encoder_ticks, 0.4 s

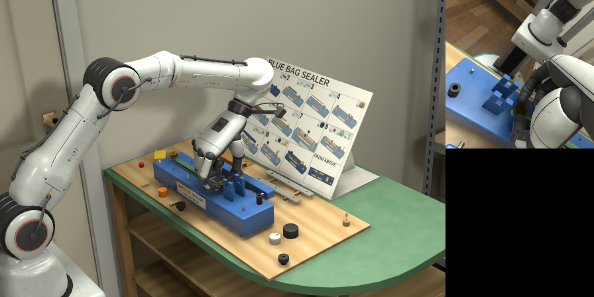R joints -1 40 69 -54 140 126, 583 -10 77, -2 0 -100, -100 0 2, 7, tips 21 46 154, 27 85 157, 9 63 106, -14 58 95, -30 57 85. Torso joints 457. Base. Camera -321 -1293 960, 52 73 -44, 80 -60 -5
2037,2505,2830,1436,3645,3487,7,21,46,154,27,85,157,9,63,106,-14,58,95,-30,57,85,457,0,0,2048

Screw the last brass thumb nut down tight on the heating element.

2038,2506,2829,1436,3646,3486,15,23,40,154,26,92,157,9,63,105,-14,58,95,-30,57,85,457,0,0,2048
